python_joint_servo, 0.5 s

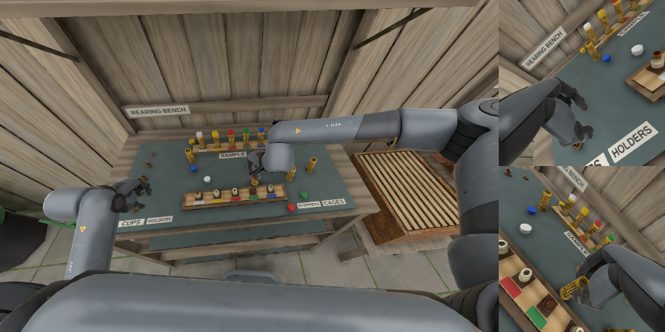R joints 82 52 -91 111 -131 52 -109, 485 1 98, 0 1 -100, 91 41 0, 19, tips 16 28 124, 25 64 125, 6 64 125, -13 40 61. L joints -30 17 15 140 25 -76 1, 365 391 82, 0 -1 -100, -100 -8 0, 17, tips 17 -23 123, 26 -69 125, 6 -44 74, -13 -40 66. Torso joints 735. Base. Head 3 53. Camera 125 4 621, 60 3 -80, 5 -100 0
right.servo_j([1.436, 0.905, -1.589, 1.945, -2.281, 0.904, -1.907])
right.gripper.move(0.019)
right.move_thumb(0.016, 0.028, 0.124)
right.move_index(0.025, 0.064, 0.125)
right.move_middle(0.006, 0.064, 0.125)
right.move_ring(-0.013, 0.040, 0.061)
left.servo_j([-0.524, 0.294, 0.257, 2.443, 0.442, -1.325, 0.025])
left.gripper.move(0.017)
left.move_thumb(0.017, -0.023, 0.123)
left.move_index(0.026, -0.069, 0.125)
left.move_middle(0.006, -0.044, 0.074)
left.move_ring(-0.013, -0.040, 0.066)
torso.move(0.735)
base.move(0.000, 0.000, 0.000)
head.move(0.054, 0.924)

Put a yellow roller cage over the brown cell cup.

right.servo_j([1.553, 0.754, -1.502, 1.931, -2.158, 1.038, -1.910])
right.gripper.move(0.004)
right.move_thumb(0.017, 0.035, 0.122)
right.move_index(0.025, 0.061, 0.124)
right.move_middle(0.006, 0.060, 0.123)
right.move_ring(-0.013, 0.041, 0.059)
left.servo_j([-0.546, 0.350, 0.446, 2.352, 0.661, -1.282, -0.107])
left.move_thumb(0.017, -0.024, 0.123)
head.move(0.057, 0.924)
